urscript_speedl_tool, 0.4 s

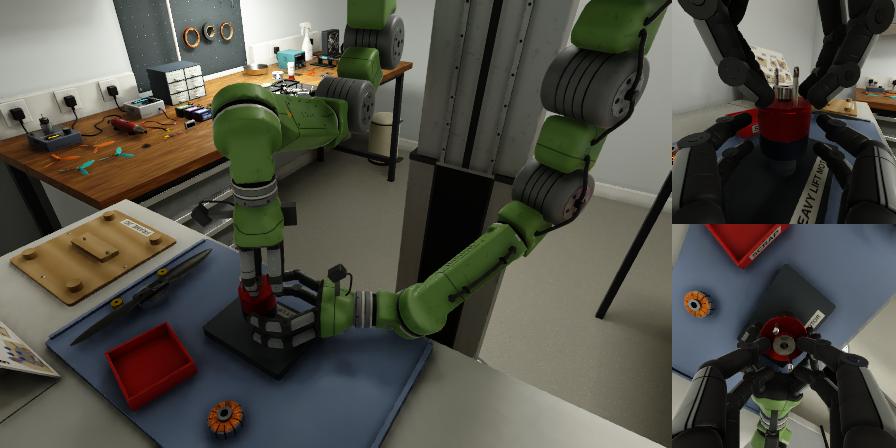R -109 416 465, 0 100 0, -9 0 100, 28, tips 19 -22 147, 18 22 147, -18 20 146, -18 -20 146. L -120 474 464, -100 0 5, 5 0 100, 71, tips 19 44 147, 18 -44 147, -18 -44 147, -18 44 147. Base. Camera 549, 0 56 83, 100 0 0

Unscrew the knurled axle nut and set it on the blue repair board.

speedl(in_tool([0.015, -0.032, -0.002, 0.00, 0.02, 2.18]), a=5) # right
rq_move(198) # right
set_thumb([0.000, 0.000, 0.000]) # right
set_index([0.000, 0.000, 0.000]) # right
set_middle([0.000, 0.000, 0.000]) # right
set_ring([0.000, 0.000, 0.000]) # right
speedl(in_tool([0.000, 0.000, 0.000, 0.00, 0.00, 0.00]), a=5) # left
rq_move(109) # left
set_thumb([0.000, 0.000, 0.000]) # left
set_index([0.000, 0.000, 0.000]) # left
set_middle([0.000, 0.000, 0.000]) # left
set_ring([0.000, 0.000, 0.000]) # left
set_base([0.000, 0.000, 0.000])
